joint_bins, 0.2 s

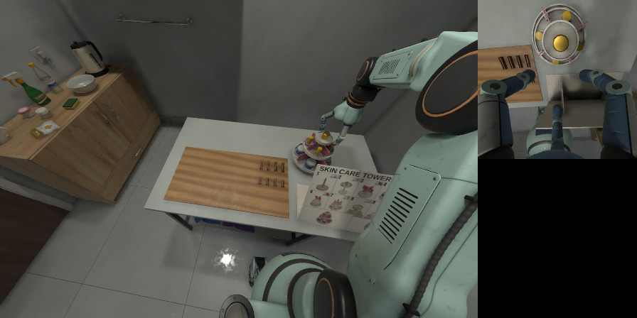R joints 11 30 85 1 60 114, 544 -104 1069, 0 0 -100, -57 -82 0, 79, tips 0 -47 147, 41 24 147, -41 24 147. Torso joints 319. Base. Camera 38 220 1559, 55 8 -83, 14 -99 0

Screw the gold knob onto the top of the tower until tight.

128 109 155 128 120 128 143 128 128 128 128 128 128 128 128 128 128 128 128 128
